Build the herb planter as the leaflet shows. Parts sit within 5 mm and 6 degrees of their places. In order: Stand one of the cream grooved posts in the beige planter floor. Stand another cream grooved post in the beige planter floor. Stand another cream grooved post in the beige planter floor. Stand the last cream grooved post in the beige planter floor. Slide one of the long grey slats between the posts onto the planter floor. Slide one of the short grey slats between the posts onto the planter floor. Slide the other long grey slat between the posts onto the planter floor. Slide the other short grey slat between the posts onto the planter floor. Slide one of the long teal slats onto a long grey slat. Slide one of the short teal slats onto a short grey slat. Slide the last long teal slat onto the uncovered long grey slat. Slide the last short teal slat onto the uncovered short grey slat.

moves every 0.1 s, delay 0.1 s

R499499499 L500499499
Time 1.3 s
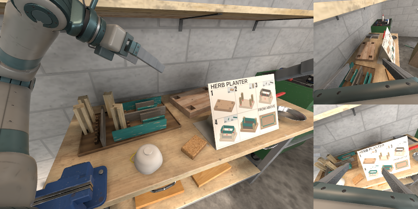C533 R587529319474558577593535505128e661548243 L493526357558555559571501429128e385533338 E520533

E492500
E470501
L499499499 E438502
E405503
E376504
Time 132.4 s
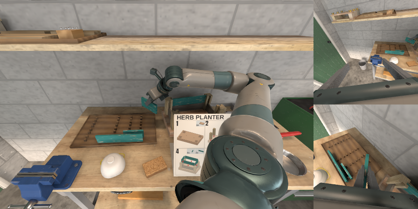C535 R491597395458578546574500568011e604554360 L393524216465555576591502540128e380544114 E451535

R543490511500523499500
R542492513500524500500e509501494
R542493515500524500500e508502494
R543495517500523500500e508502493
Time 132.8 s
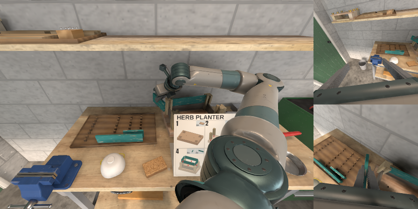C535 R506594399473578556590500544011e608554357 L393524216465555576591502540128e380544114 E451535

R545497520500521499500e512502491
R542501519500516499500e514502487
R534505516500510500500e514502486
R523508511501505500500
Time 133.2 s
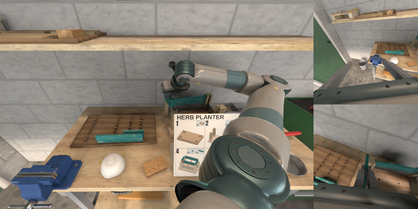C535 R521593406487579560598500521011e613555353 L393524216465555576591502540128e380544114 E451535

R512511506
R504510501
hold
R500502499
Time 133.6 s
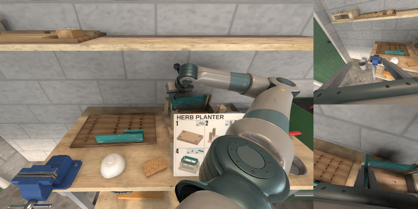C535 R525597408489578561598500519011e615555350 L393524216465555576591502540128e380544114 E451535

hold
R501499499
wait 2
R501501499499500500500
R501504499
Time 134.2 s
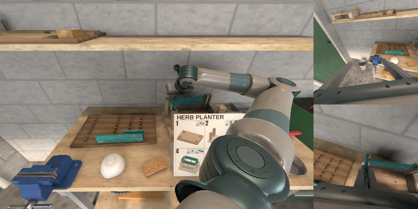C535 R525598408489578561598500519011e615555350 L393524216465555576591502540128e380544114 E451535

R501507499
R501511499
R501515499
R501521498
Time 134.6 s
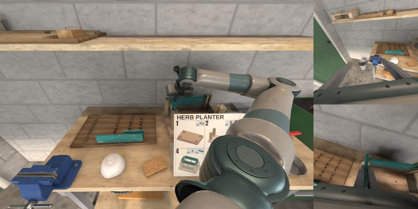C535 R525601408489579560598500519011e615555350 L393524216465555576591502540128e380544114 E451535

R500526498
R500528499
R500527499
R500521499
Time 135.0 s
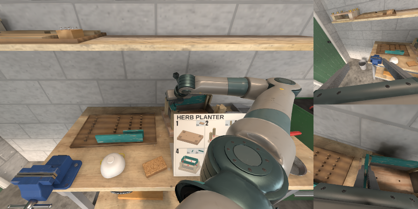C535 R525610408489579560598500519011e616555350 L393524216465555576591502540128e380544114 E451535

R501515499
R501509499
hold
hold
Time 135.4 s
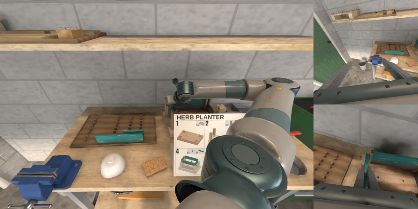C535 R525616408489579561598500519011e615555350 L393524216465555576591502540128e380544114 E451535

hold
hold
R501501499500500500523
hold
hold
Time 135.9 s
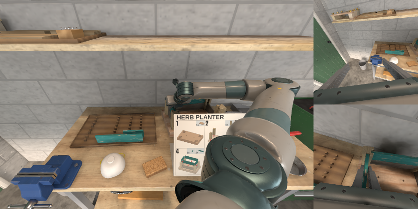C535 R525616408489579560598500519034e615555350 L393524216465555576591502540128e380544114 E451535

hold
R500495499
R500489499
R500478499
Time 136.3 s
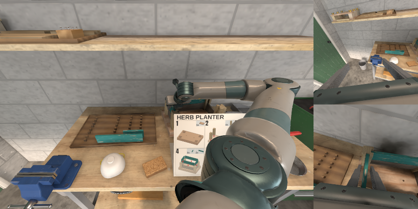C535 R525615408489579560598500519034e615555350 L393524216465555576591502540128e380544114 E451535

R500467499
R496460496500499500500
R487459492500496500500
R475463487500491500500
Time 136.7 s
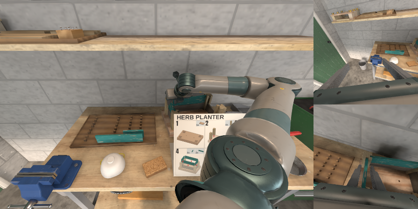C535 R523602407487579560598500520034e615555351 L393524216465555576591502540128e380544114 E451535

R463470481500486500500
R454477477500481501500
R451485475500479500500
R450491475500478500500
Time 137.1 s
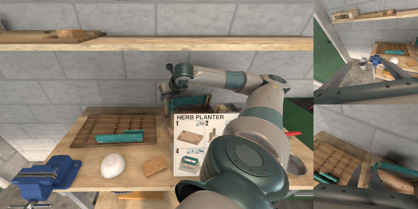C535 R509594400475579556592500540034e609554357 L393524216465555576591502540128e380544114 E451535

R450496475500478500500
R450501475500478501500
R450504475500477501500
R451507476500477501500
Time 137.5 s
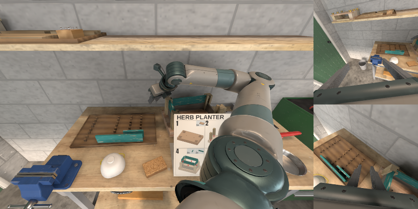C535 R490594391461579548578500563034e600554364 L393524216465555576591502540128e380544114 E451535

R451509476500477501500e474499517 Le501500500
R452511477499478501500
R452513477500478501500
R453516477500478500500
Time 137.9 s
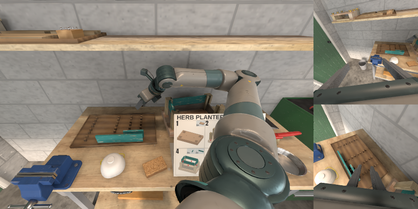C535 R473598383449579535557500582034e591554370 L393524216465555576591502540128e380544114 E451535

R454519478500477500500
R455520479500477501500
R457522479499478501500
R458525479500478501500
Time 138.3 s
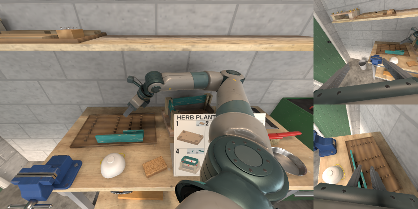C535 R456605376442579520532501595034e579557375 L393524216465555576591502540128e380544114 E451535

R459527481500478501500
R460530481500478501500e466509512
R460533482500480501500 Le499500501
R465536484500483500500
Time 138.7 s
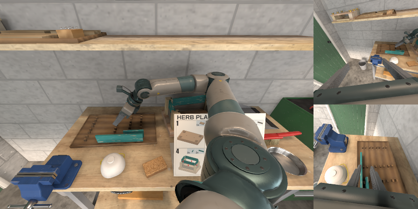C535 R441615369438579503506501600034e567560380 L393523215465555576591502540128e380543115 E451535

R472536487500489500500
R483532492500494500500
R492523496
R498513498
